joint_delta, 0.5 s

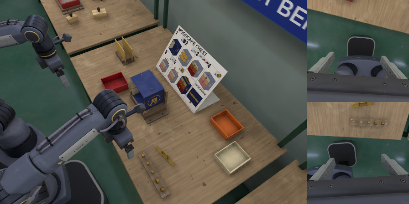R joints 11 7 18 74 -22 101 3, 407 -312 342, 0 0 -100, 0 -100 0, 110. L joints -39 14 0 75 -16 103 37, 370 78 365, 0 0 -100, 0 -100 0, 110. Torso joints 493. Base. Camera 304 -620 1023, 36 45 -82, 79 -62 0

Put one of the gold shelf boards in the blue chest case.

R499500501500499500502500 L501498500502500499499500 B499577421
